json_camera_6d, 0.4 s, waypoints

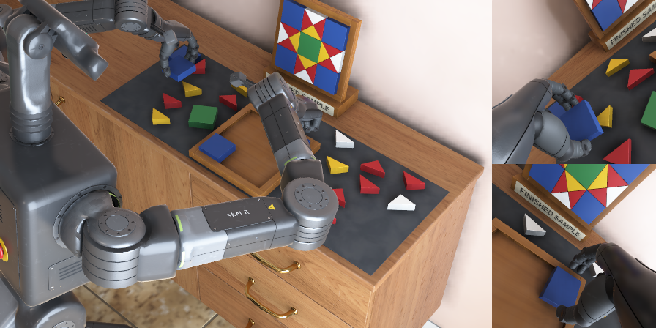R 105 -63 1789, 1 69 72, 65 -55 53, 62, tips 15 9 124, 24 86 126, 6 86 125, -10 42 58, -22 41 53. L -158 -233 1919, 1 70 72, -70 52 -49, 54, tips 15 -12 125, 23 -81 125, 7 -81 125, -10 -41 59, -21 -40 53. Camera 1292, 0 -69 -72
{"right": {"position": [0.105, -0.063, 1.789], "rotation": [-0.764, -0.462, 0.451, 0.645, -0.552, 0.527], "gripper": 0.062, "thumb": [0.015, 0.009, 0.124], "index": [0.024, 0.086, 0.126], "middle": [0.006, 0.086, 0.125], "ring": [-0.010, 0.042, 0.058], "little": [-0.022, 0.041, 0.053]}, "left": {"position": [-0.158, -0.233, 1.919], "rotation": [0.715, 0.497, -0.491, -0.699, 0.518, -0.493], "gripper": 0.054, "thumb": [0.015, -0.012, 0.125], "index": [0.023, -0.081, 0.125], "middle": [0.007, -0.081, 0.125], "ring": [-0.010, -0.041, 0.059], "little": [-0.021, -0.040, 0.053]}}

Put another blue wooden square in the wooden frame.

{"right": {"position": [0.142, -0.085, 1.778], "rotation": [-0.926, -0.267, 0.266, 0.377, -0.666, 0.643], "gripper": 0.048, "thumb": [0.015, 0.015, 0.124], "index": [0.024, 0.079, 0.126], "middle": [0.006, 0.078, 0.125], "ring": [-0.010, 0.041, 0.066], "little": [-0.021, 0.039, 0.059]}, "left": {"position": [-0.068, -0.180, 1.867], "rotation": [0.737, 0.481, -0.474, -0.675, 0.533, -0.509], "gripper": 0.039, "thumb": [0.015, -0.020, 0.124], "index": [0.023, -0.077, 0.125], "middle": [0.007, -0.077, 0.125], "ring": [-0.010, -0.042, 0.057], "little": [-0.021, -0.040, 0.053]}}
